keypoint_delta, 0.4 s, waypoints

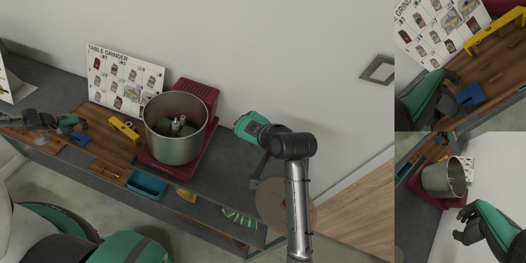R 190 473 362, 38 82 42, -75 1 67, 26, tips 15 26 124, 21 67 125, 4 67 125, -13 68 122, -27 70 109. L -484 790 581, 1 100 1, -44 1 -90, 59, tips 15 -10 124, 23 -84 125, 6 -84 126, -10 -40 66, -22 -39 60. Base. Camera 833, 6 78 62, 100 -8 0

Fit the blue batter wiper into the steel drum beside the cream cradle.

R500500500497500504503500498t500500500i501500500m500501500r500500500l500501500 L502516504498501496502501504t500500500i500500500m500500499r500500500l500500500 B500500500
